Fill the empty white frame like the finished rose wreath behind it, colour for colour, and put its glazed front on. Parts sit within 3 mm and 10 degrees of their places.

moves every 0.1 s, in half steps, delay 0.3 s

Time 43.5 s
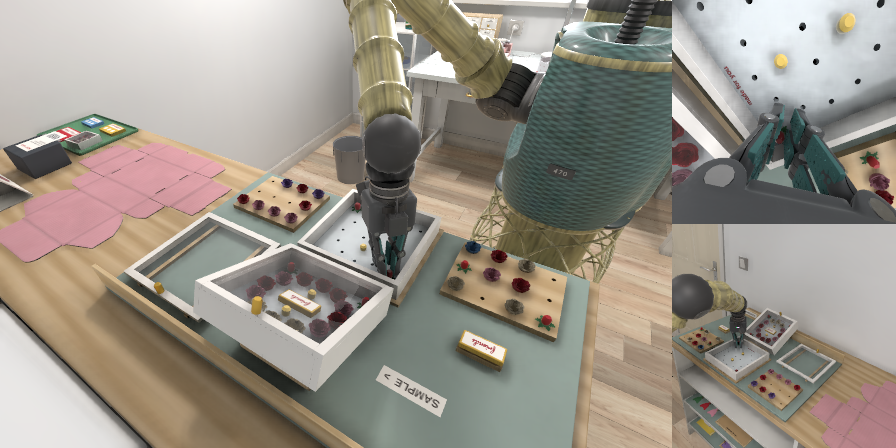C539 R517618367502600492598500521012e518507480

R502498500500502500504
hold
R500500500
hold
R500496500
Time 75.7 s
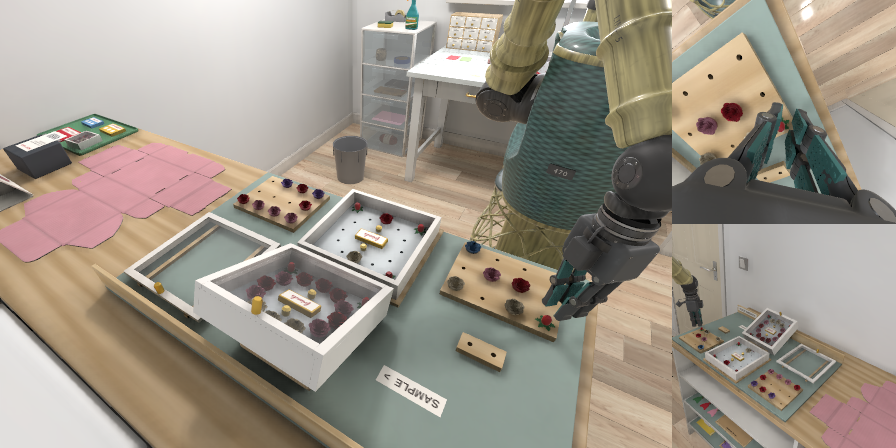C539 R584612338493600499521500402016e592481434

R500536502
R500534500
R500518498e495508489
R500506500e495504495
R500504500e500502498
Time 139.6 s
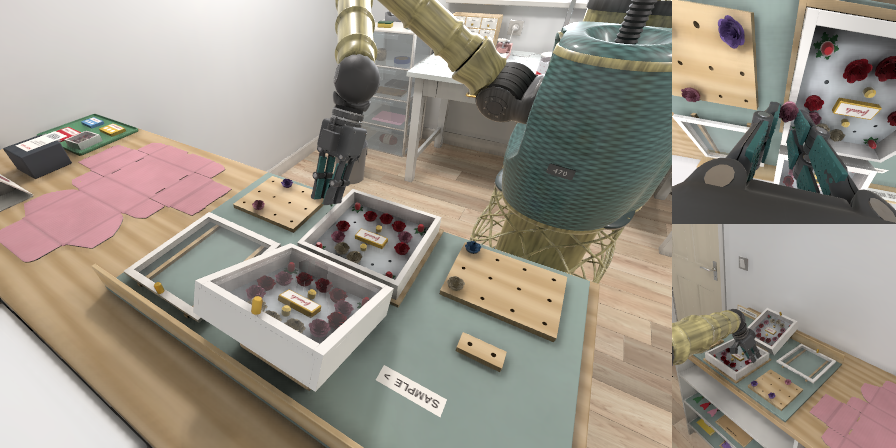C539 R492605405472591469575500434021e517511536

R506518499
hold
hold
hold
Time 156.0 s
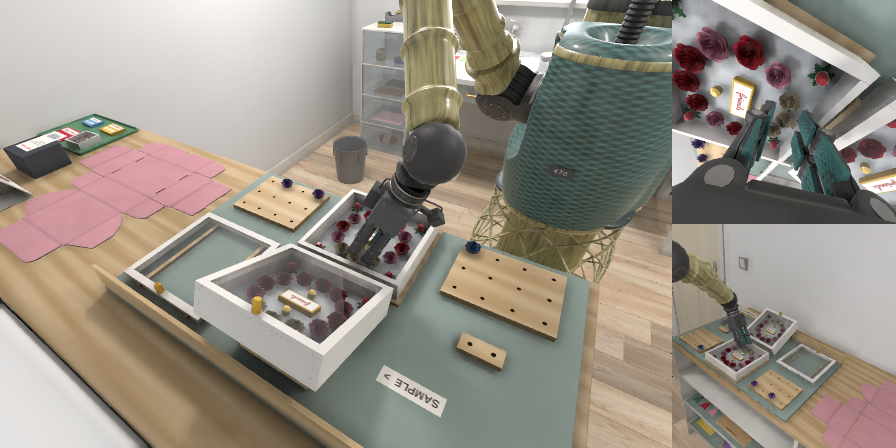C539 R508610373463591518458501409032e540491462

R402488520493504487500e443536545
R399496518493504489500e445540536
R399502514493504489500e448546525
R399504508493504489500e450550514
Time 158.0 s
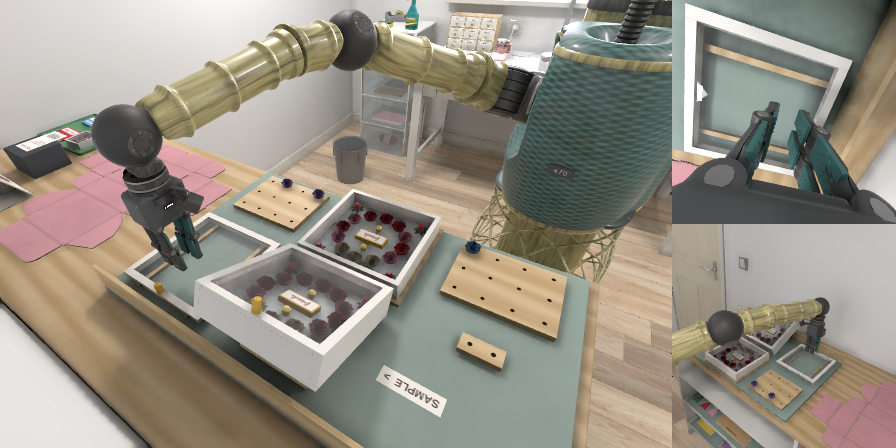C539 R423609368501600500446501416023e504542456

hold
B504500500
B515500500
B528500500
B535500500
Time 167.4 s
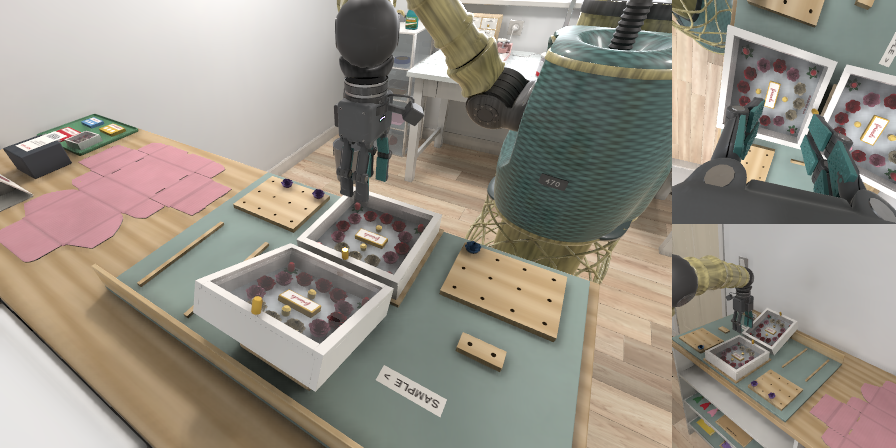C539 R508582382501600502446502416060e520491496

done
